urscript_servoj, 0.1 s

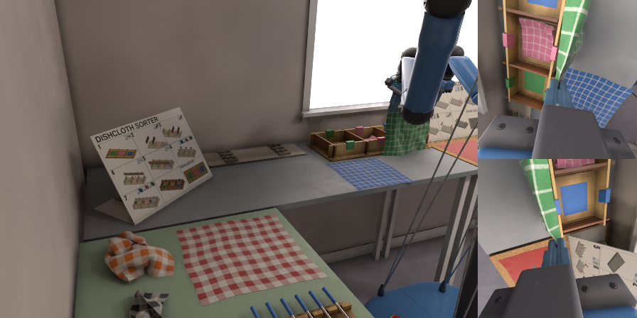R joints 3 3 124 1 -111 -93, 471 -234 233, 26 -1 -97, 97 0 26, 2. L joints -35 13 110 -9 -111 -59, 469 -20 233, 25 0 -97, -97 0 -25, 2. Torso joints 787. Base. Camera -765 1124 629, 87 -32 -38, -34 -94 0
servoj([0.0527, 0.0495, 2.1561, 0.0088, -1.9414, -1.6205]) # right
rq_move(248) # right
servoj([-0.6147, 0.2344, 1.9124, -0.1541, -1.9303, -1.0263]) # left
rq_move(248) # left
set_torso([0.787])
set_base([0.000, 0.000, 0.0000])

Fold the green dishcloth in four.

servoj([0.0529, 0.0491, 2.1564, 0.0090, -1.9405, -1.6206]) # right
rq_move(255) # right
rq_move(255) # left
set_base([0.000, 0.000, -0.0002])
